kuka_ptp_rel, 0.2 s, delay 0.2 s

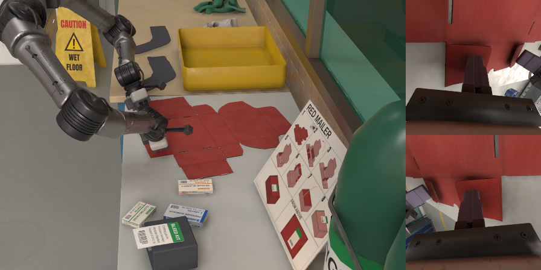R joints 57 57 -97 108 81 -30 36, 422 -192 829, 13 60 -79, 18 -80 -57, 0. L joints 44 28 -89 114 20 -58 112, 384 -26 828, 37 -48 -79, 19 -80 57, 0. Torso joints 393. Camera 413 -1868 1827, 8 86 -50, 100 -8 1

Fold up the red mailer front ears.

R: PTP_REL {A1 3.59, A2 0.82, A3 -0.49, A4 2.70, A5 -4.43, A6 -7.82, A7 4.91}
R: GRIP(0.4)
L: PTP_REL {A1 4.58, A2 0.43, A3 -1.10, A4 2.48, A5 8.18, A6 -6.19, A7 -1.56}
L: GRIP(0.5)
SET_torso({t1 0.8})
